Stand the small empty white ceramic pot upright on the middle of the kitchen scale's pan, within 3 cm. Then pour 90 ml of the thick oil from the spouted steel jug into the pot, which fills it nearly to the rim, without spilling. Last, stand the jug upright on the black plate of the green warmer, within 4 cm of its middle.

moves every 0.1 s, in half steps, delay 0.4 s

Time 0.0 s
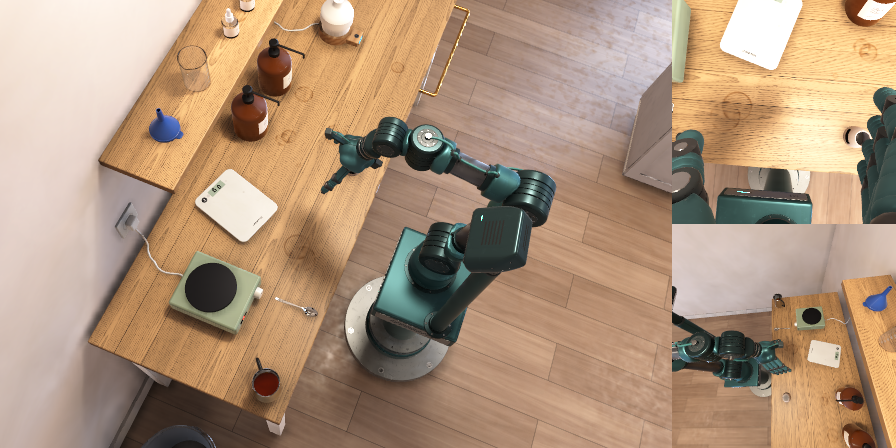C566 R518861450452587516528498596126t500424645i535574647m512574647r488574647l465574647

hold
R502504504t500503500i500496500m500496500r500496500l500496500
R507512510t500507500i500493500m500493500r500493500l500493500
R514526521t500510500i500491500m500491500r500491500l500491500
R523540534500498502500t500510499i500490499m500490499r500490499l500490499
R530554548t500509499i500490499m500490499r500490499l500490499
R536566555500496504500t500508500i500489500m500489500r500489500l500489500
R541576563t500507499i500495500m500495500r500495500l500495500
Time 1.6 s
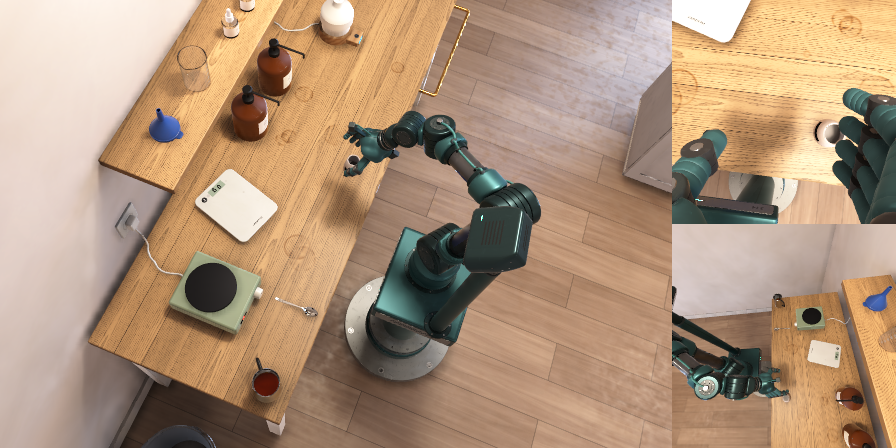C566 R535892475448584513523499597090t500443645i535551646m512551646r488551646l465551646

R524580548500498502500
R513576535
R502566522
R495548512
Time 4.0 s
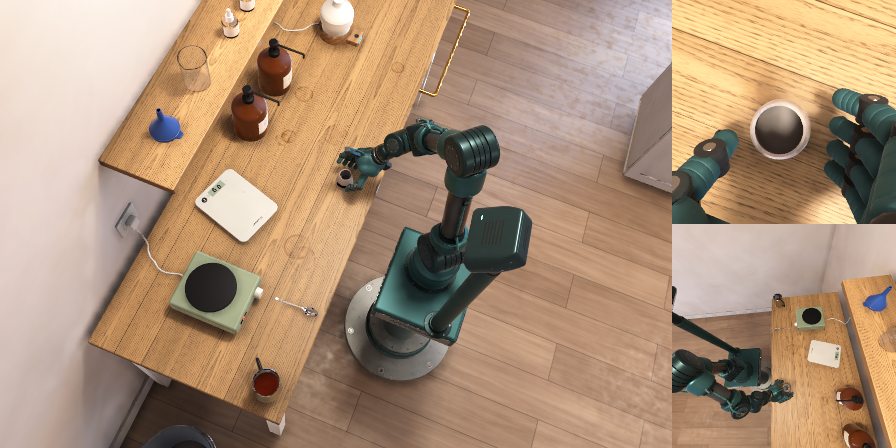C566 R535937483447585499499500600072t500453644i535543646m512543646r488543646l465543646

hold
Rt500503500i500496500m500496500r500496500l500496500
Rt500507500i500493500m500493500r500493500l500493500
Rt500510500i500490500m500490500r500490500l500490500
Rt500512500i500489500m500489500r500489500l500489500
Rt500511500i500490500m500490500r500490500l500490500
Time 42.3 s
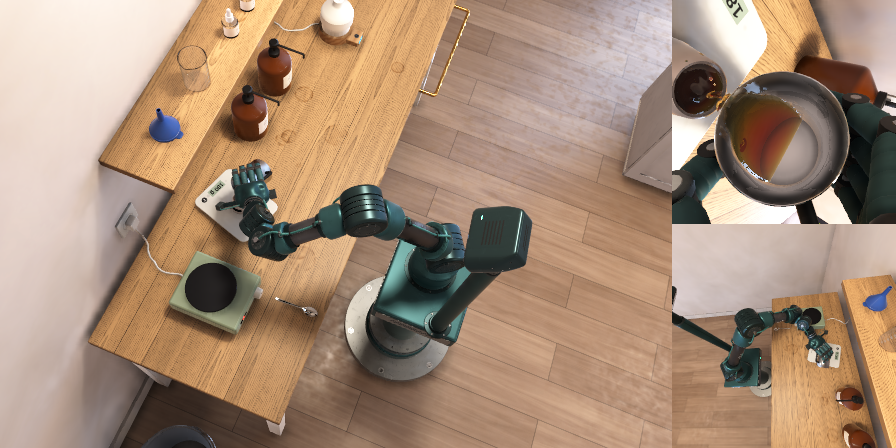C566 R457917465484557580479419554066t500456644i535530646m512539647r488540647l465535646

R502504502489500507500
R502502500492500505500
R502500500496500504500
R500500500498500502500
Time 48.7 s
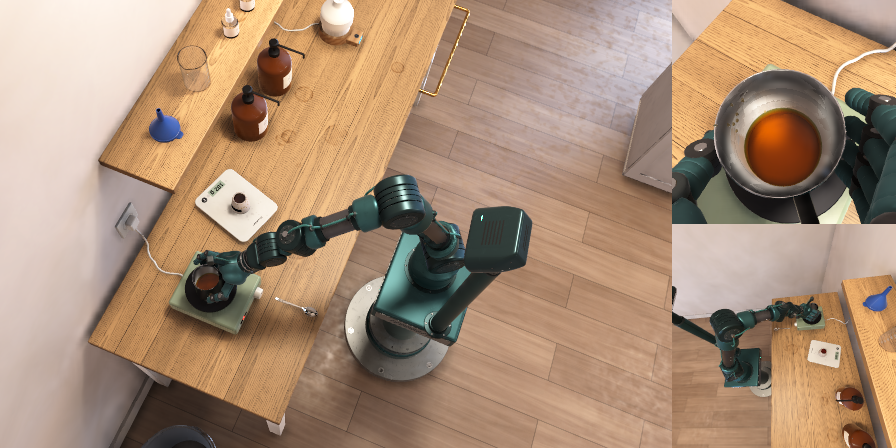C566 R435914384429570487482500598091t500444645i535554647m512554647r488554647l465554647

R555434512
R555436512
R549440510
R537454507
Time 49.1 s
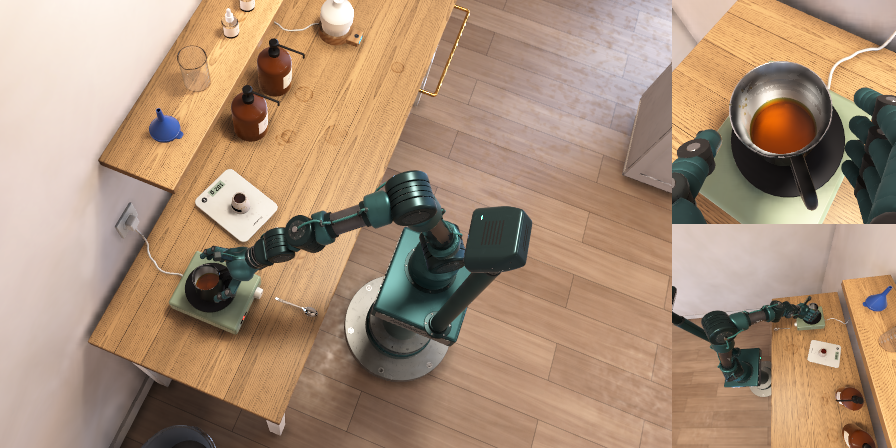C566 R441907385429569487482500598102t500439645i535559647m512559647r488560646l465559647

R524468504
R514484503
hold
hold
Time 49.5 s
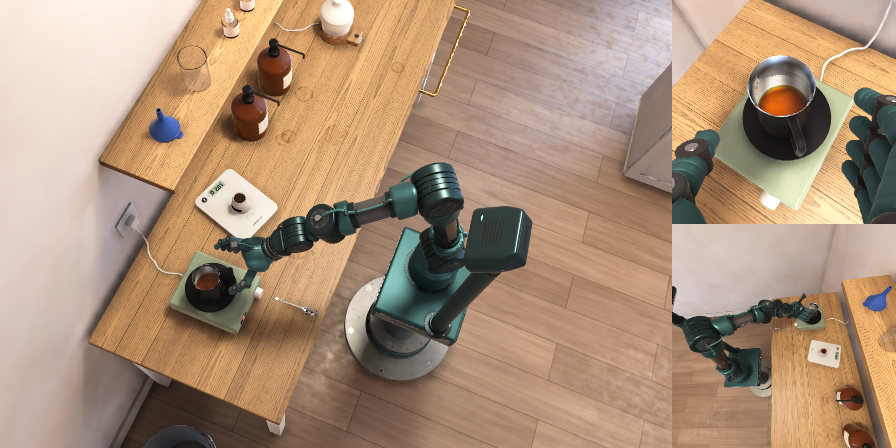C566 R452894387429569487482500598103t500438645i535559647m512559647r488560646l465560647

hold
hold
hold
hold
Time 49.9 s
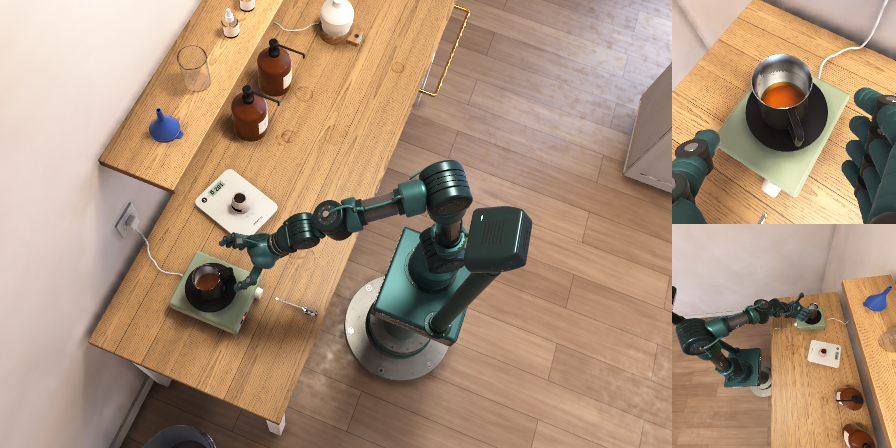C566 R454891387429570487482500598103t500438645i535559647m512559647r488560646l465560647

hold
hold
hold
hold
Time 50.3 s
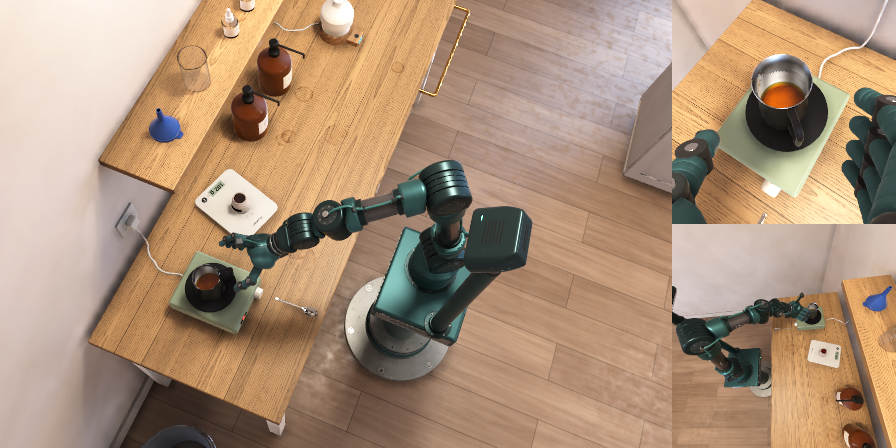C566 R454891387429570487482500598103t500438645i535559647m512559647r488560646l465560647

hold
hold
hold
hold
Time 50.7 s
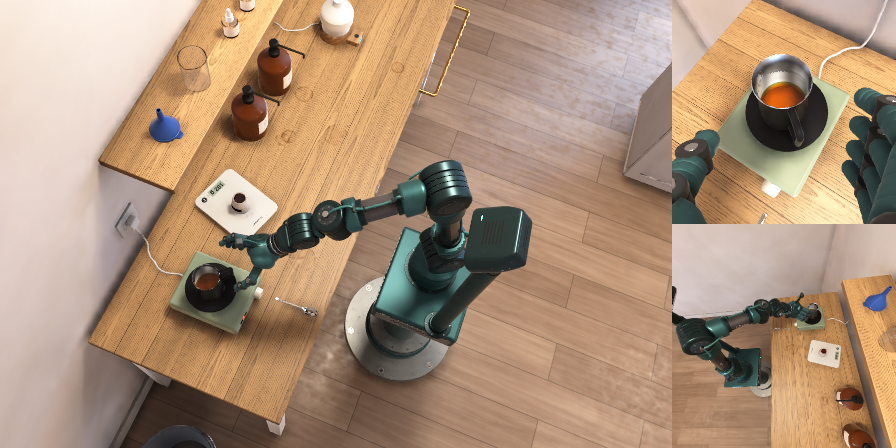C566 R454891387429570487482500598103t500438645i535559647m512559647r488560646l465560647

hold
hold
hold
hold
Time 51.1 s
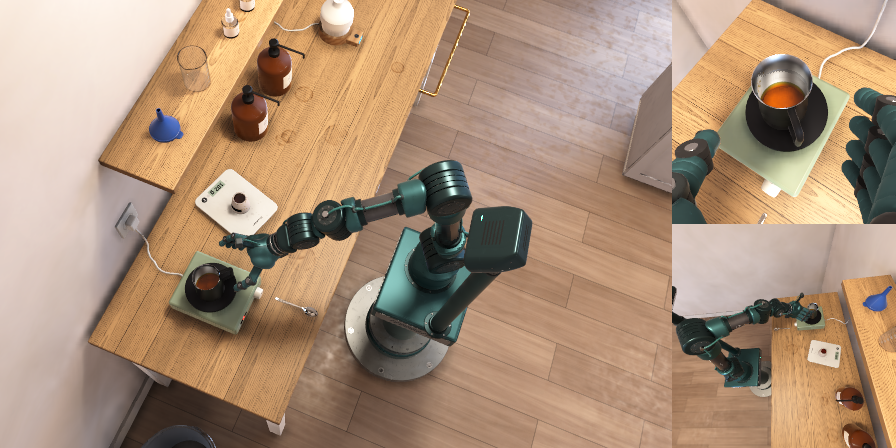C566 R454891387429570487482500598103t500438645i535559647m512559647r488560646l465560647

done
